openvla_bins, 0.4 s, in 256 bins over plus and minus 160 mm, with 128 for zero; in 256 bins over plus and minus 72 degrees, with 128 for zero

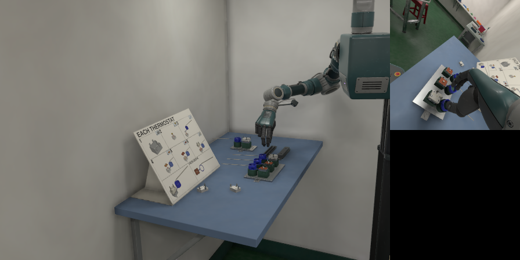R 321 53 1711, -1 97 25, -44 22 -87, 37, tips 15 21 124, 24 73 125, 7 73 125, -10 40 64, -22 40 57. Base. Camera 642, -5 -96 -27

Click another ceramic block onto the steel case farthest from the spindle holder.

111 124 131 128 128 128 98 128 128 128 128 128 128 128 128 128 128 128 129 128 128 129 128 128 128
